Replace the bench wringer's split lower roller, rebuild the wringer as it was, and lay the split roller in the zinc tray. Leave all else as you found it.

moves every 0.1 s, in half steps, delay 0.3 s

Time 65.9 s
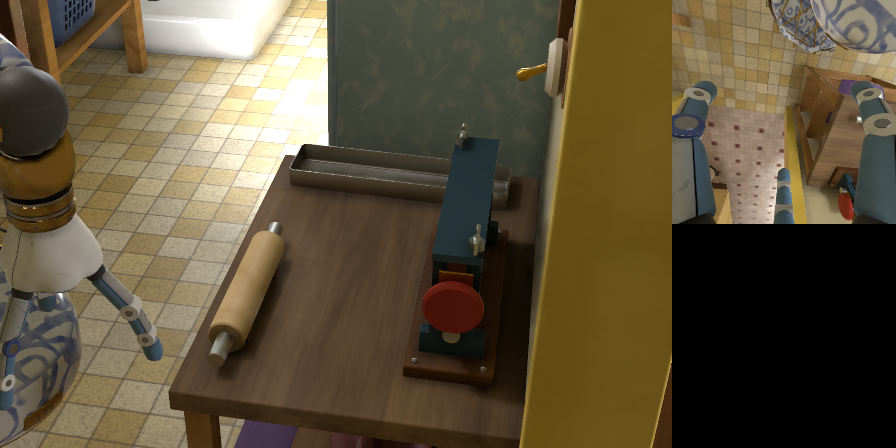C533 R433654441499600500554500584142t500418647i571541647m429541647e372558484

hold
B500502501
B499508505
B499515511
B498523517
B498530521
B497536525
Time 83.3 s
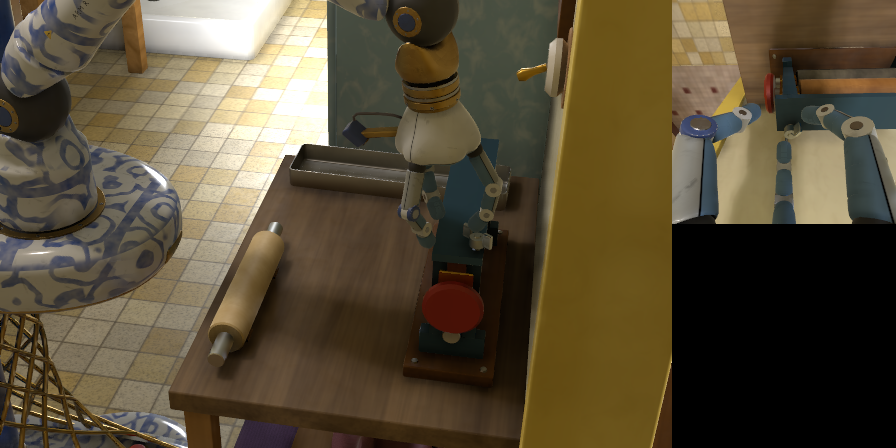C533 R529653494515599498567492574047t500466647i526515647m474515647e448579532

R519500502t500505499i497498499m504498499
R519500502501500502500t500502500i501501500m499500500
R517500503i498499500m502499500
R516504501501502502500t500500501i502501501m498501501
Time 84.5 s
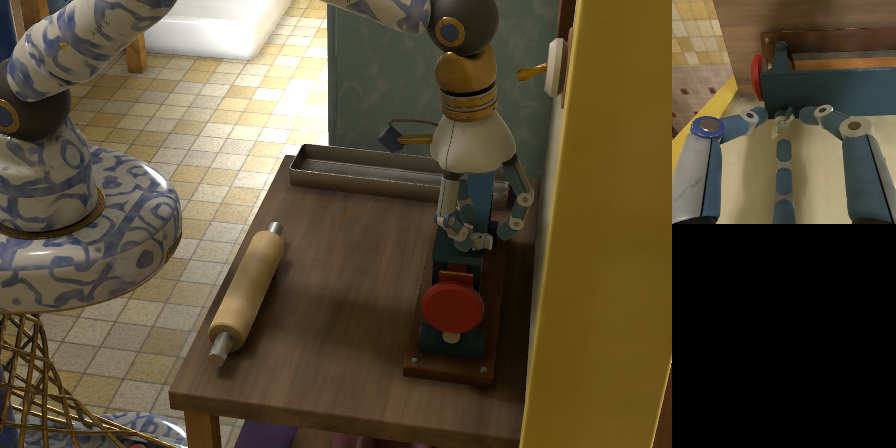C533 R538657495513599498568492573039t500472647i524514646m476514647e456587531

hold
Rt500505500i496498500m505497500
hold
Rt500505500i496498500m505497500
Rt500505500i496498500m505497500
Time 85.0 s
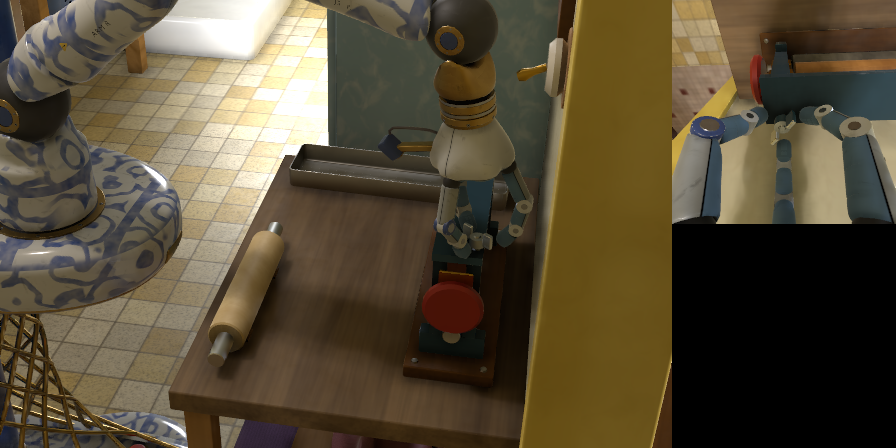C533 R538658495513599498568492573039t500472647i524514646m476514647e457587531

Rt500505500i496498500m505497500
Rt500505500i496498500m505497500
Rt500505500i496497500m505497500
Rt500505500i496497500m505497500
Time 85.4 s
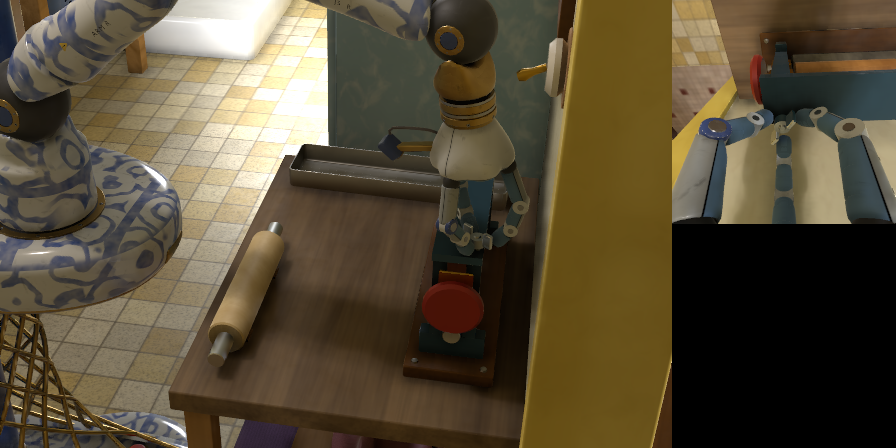C533 R538658495513599498568492573026t500479647i519511647m482510647e457587531

Rt500500499i496497500m505497500
Rt500499500i495497500m501499500
Ri495497500m501499499
Rt500502499i498499499m504498498
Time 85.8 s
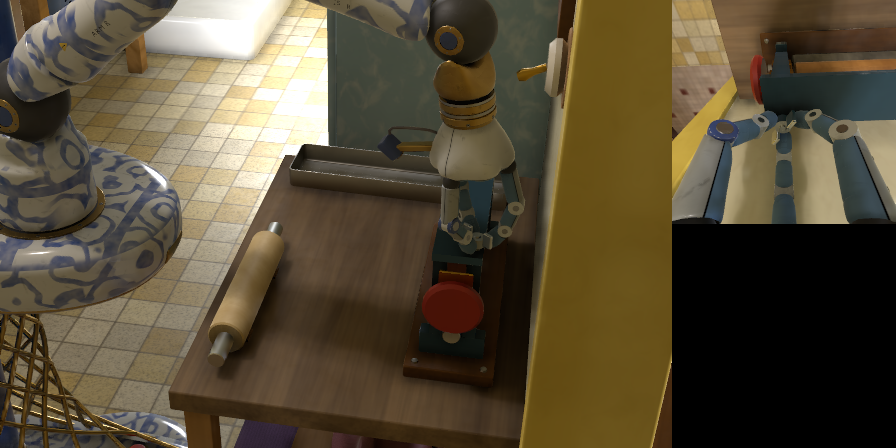C533 R538658494513599498568492573017t500483647i515509647m487507648e457587531

Rt500506498i495497497m508496496
Rt500509496i493495495m511494494
Ri492495495m510494495
Rt500505498i495497497m507496497
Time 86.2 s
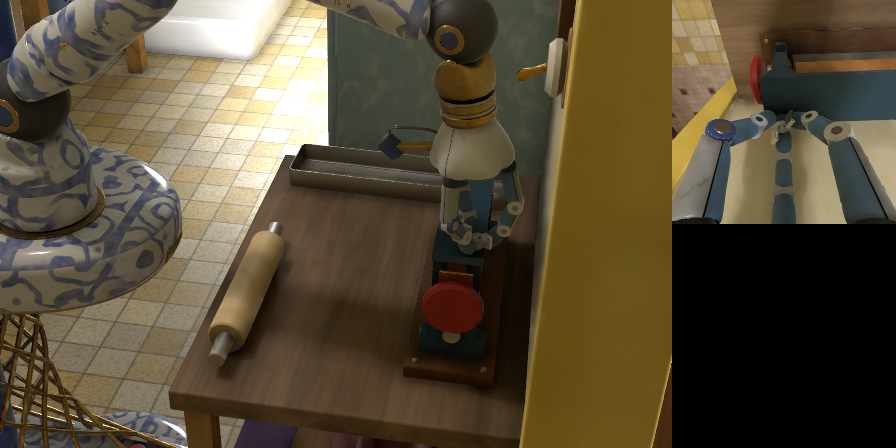C533 R538658495513599498568492573015t500482647i513507647m488507647e457587531

hold
Ri495496497
hold
R500492500
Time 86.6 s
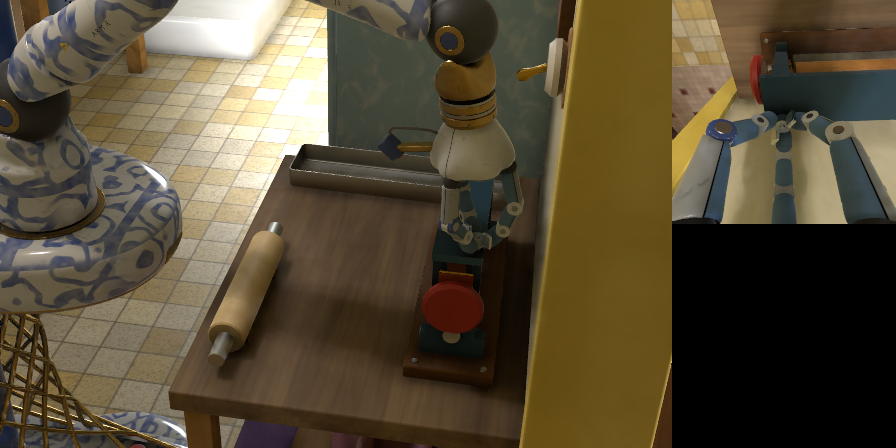C533 R538658494513599498568492573013t500483647i512508647m489506647e457587531

R500476500
R496466502
R493468508
R485478519500496500500e486480521
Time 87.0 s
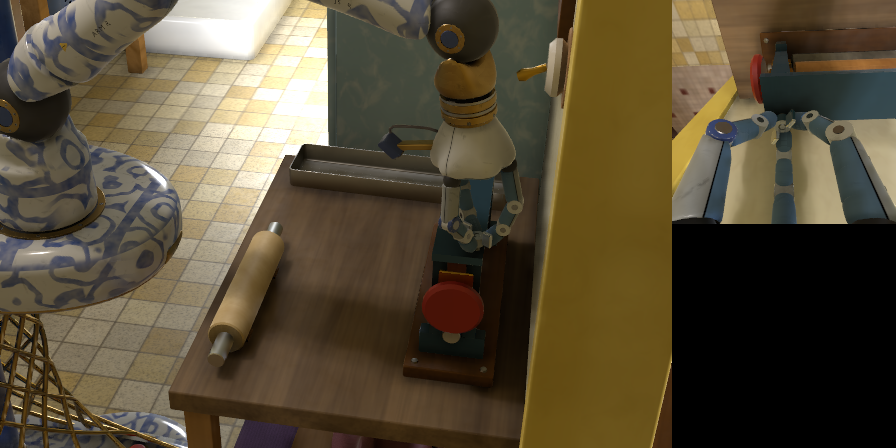C533 R538657495513599498568492573013t500483647i513507647m490506647e457587531

R473494534499490503500
R458508550500484504500
R445516568500480504500
R435524580498478505500t500506497i493495496m507495496
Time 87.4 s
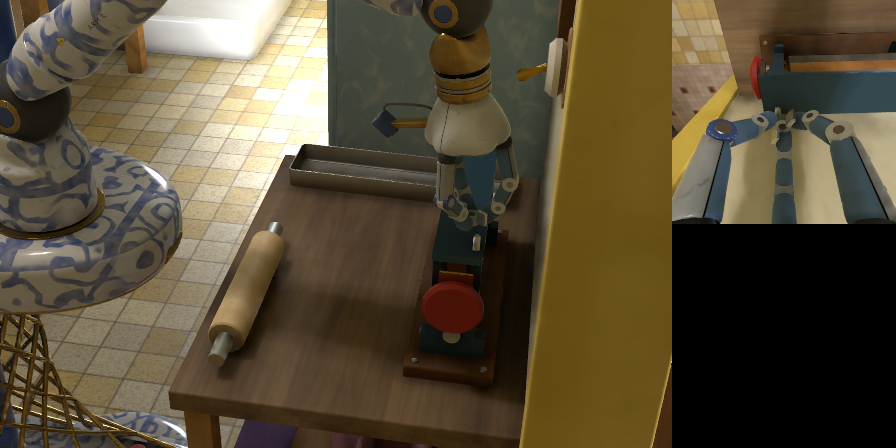C533 R536652497513599498567492574013t500483647i513507647m490506647e455585533

R434532585499476507500t500507497i492495496m508495496
R440546576500474509500
R447564567500474509500
R457580556500474509500
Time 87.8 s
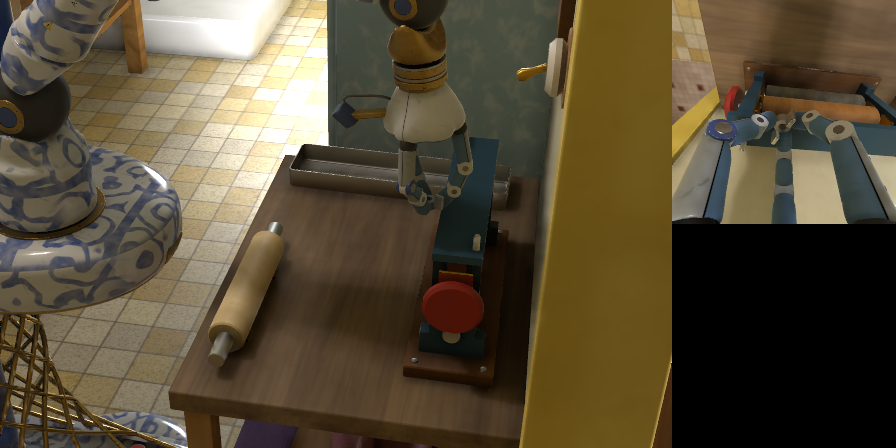C533 R524656512510599499555495583013t500483647i513507646m490506647e445574540

R466594544499474507500
R476602532501476506500
R481604525501478506500
R487588518501480506500
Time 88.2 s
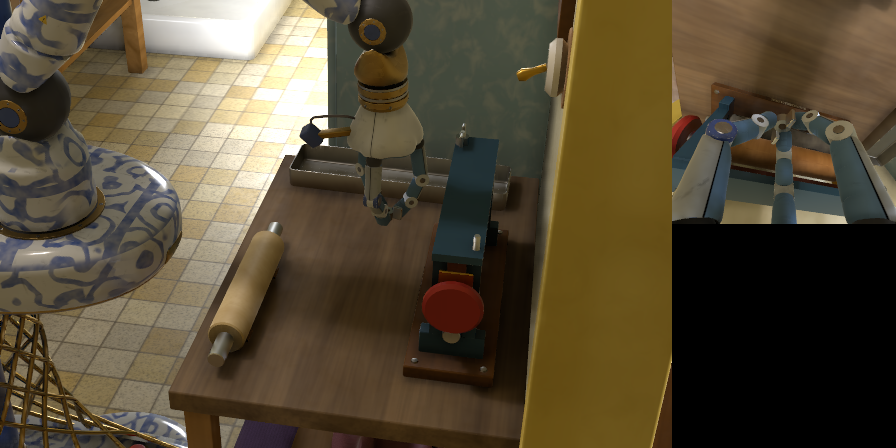C533 R513671526505600500538498592013t500483646i513507646m490506647e440570545

R490562512500484504500
R492540506499488503500
R496532505t500506497i493495496m506495496
R497526504t500505498i495496497m505496497
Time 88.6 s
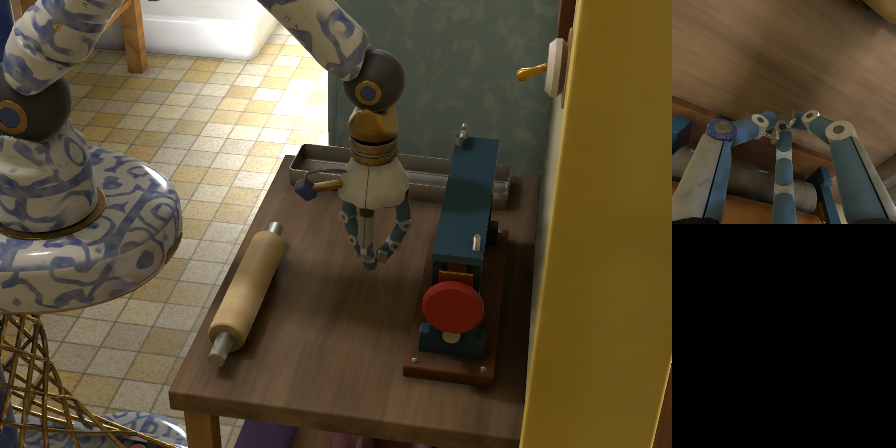C533 R509691531500600501523499597013t500483646i513507646m490506647e447575544

R499526503
R498526501
R500526500
R500520500
